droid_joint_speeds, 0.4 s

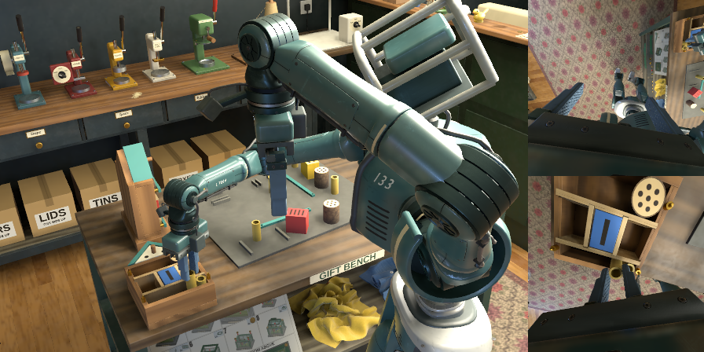R joints 67 30 -69 86 -111 96 87, 517 -148 108, 2 2 -100, -59 -81 -3, 23. L joints 163 41 -119 92 -38 112 -133, 327 228 535, 0 0 -100, 0 -100 0, 110. Torso joints 490. Base. Camera 370 937 935, -3 -88 -48, -100 7 -5

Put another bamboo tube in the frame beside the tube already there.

[-0.06, -0.01, -0.03, -0.04, -0.05, -0.08, -0.02, 1.00, 0.00, 0.00, 0.00, 0.00, 0.00, 0.00, 0.00, 0.00, 0.000, 0.000, 0.000, 0.000]
